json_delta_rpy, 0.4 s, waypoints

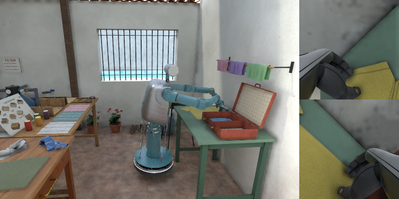R 714 -134 16, 0 0 -100, 100 3 0, 33, tips 15 23 124, 21 71 125, 4 70 125. L 798 161 16, 0 0 -100, -100 -3 0, 32, tips 15 -23 124, 21 -70 125, 4 -70 125. Base. Camera -124 -1820 682, 4 96 -27, 100 -4 0

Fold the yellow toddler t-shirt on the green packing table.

{"right": {"position": {"x": -5.5, "y": -0.5, "z": -3.9}, "rotation": {"roll": -0.1, "pitch": 0.1, "yaw": 0.0}, "grip": 0.22, "thumb": {"thumb_x": 0.0, "thumb_y": 5.1, "thumb_z": 0.0}, "index": {"index_x": 0.0, "index_y": -6.4, "index_z": 0.7}, "middle": {"middle_x": 0.0, "middle_y": -6.3, "middle_z": 0.0}}, "left": {"position": {"x": -6.3, "y": 0.7, "z": -3.5}, "rotation": {"roll": 0.0, "pitch": 0.3, "yaw": 0.1}, "grip": 0.20, "thumb": {"thumb_x": 0.1, "thumb_y": -6.6, "thumb_z": 0.0}, "index": {"index_x": 0.0, "index_y": 6.2, "index_z": 0.0}, "middle": {"middle_x": 0.0, "middle_y": 7.9, "middle_z": 0.0}}, "base": {"forward": -0.1, "left": -0.1, "turn_left": 0.0}}
